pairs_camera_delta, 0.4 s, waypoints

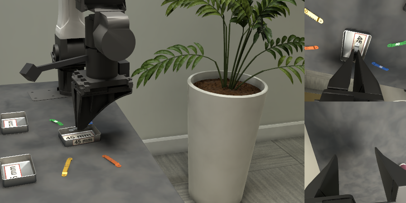R -581 60 466, 0 92 40, 84 -21 49, 75. L -134 40 797, -3 93 37, -43 -35 83, 7. Camera 369, 4 -93 -37

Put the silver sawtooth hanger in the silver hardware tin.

L: position x=-1 y=+16 z=+6 rotation rx=+0.4 ry=-0.4 rz=+0.0 grip=-4
